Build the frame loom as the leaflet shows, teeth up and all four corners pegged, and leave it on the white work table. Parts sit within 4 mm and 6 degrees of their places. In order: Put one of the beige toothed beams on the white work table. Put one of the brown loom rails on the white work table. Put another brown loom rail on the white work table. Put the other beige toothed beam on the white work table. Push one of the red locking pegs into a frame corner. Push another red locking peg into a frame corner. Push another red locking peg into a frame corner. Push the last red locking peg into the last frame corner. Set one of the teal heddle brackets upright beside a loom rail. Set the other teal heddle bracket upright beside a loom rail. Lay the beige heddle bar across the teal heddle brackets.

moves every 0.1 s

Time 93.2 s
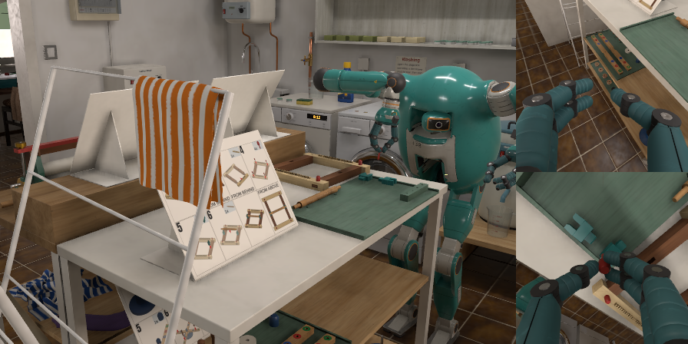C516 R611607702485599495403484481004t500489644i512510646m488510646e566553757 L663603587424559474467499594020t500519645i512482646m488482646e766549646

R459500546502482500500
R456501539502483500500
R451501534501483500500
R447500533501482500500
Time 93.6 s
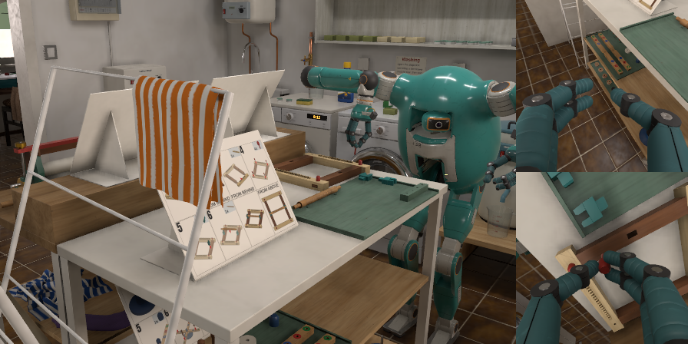C516 R592607720486599492411484457004t500489644i512510646m488510646e558553786 L663603587424559474467499594020t500519645i512482646m488482646e766549646

R445500539501482500500
R446500546501483500500
R450500554501482501500
R456500559501482501500
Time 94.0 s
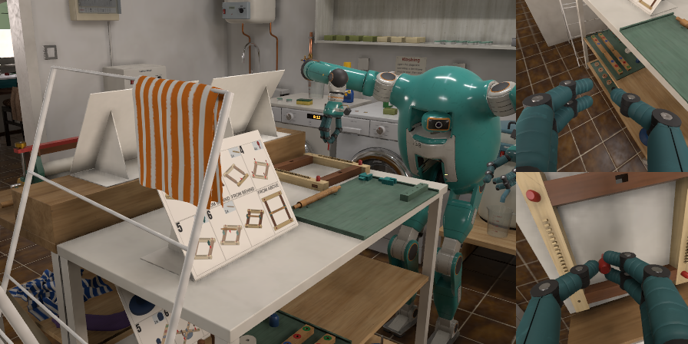C516 R569607739489599490425485435004t500489644i512510646m488510646e563548819 L663603587424559474467499594020t500519645i512482646m488482646e766549646

R463503561501483501500
R472507559501484500500
R487514553501486500500
R499520545501489501500
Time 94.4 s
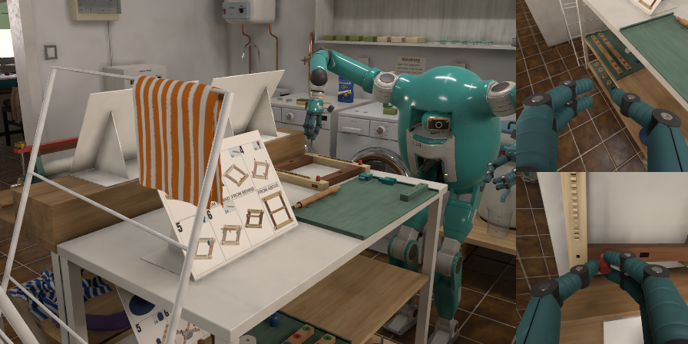C516 R558610764491599488442485420004t500489644i512510646m488510646e580536842 L663603587424559474467499594020t500519645i512482646m488482646e766549646

R504523529501493501500t500505498i500495498m500496499e519491517
R502521515500497500500t500504499i500496499m500497499
R500513505
hold
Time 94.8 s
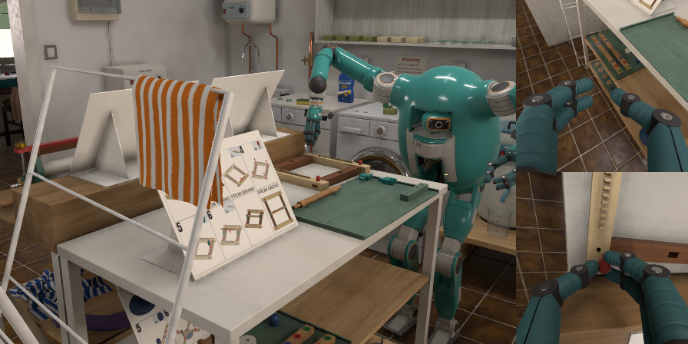C516 R559619773492599488448485416005t500488645i512510646m488510646e585534846 L663603587424559474467499594020t500519645i512482646m488482646e766549646

Ri500496498
hold
hold
R501501498503500498500
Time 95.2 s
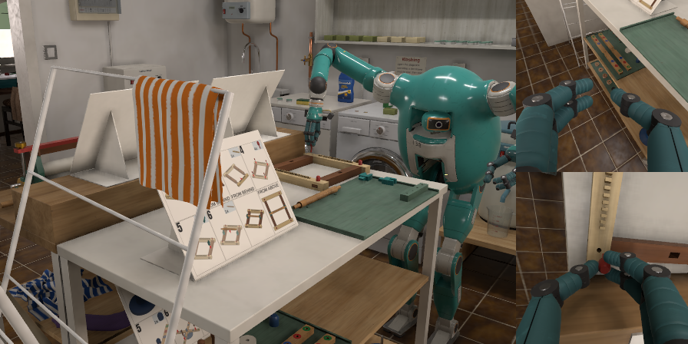C516 R559619773491599488448485416005t500488645i512510646m488510646e585534846 L663603587424559474467499594020t500519645i512482646m488482646e766549646

R503502497506500496500
R504503498507500496500
R502504499
R500505500501500499500
